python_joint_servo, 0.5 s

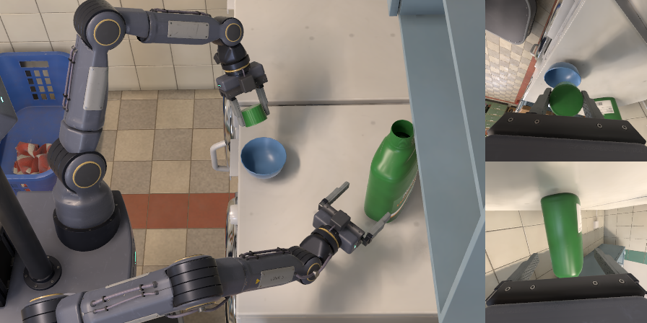R joints -14 68 1 68 -51 -38 21, 726 121 120, 68 73 -5, -73 68 2, 110. L joints 34 18 4 90 17 64 -100, 470 364 135, 27 -49 -83, 87 49 0, 57. Torso joints 478. Camera 519 -836 1719, -4 56 -83, 100 1 -4
right.servo_j([-0.243, 1.183, 0.019, 1.195, -0.895, -0.657, 0.363])
right.gripper.move(0.110)
left.servo_j([0.592, 0.315, 0.074, 1.565, 0.297, 1.119, -1.739])
left.gripper.move(0.057)
torso.move(0.478)

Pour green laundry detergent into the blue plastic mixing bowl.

right.servo_j([-0.225, 1.234, 0.023, 1.141, -0.926, -0.721, 0.354])
left.gripper.move(0.047)
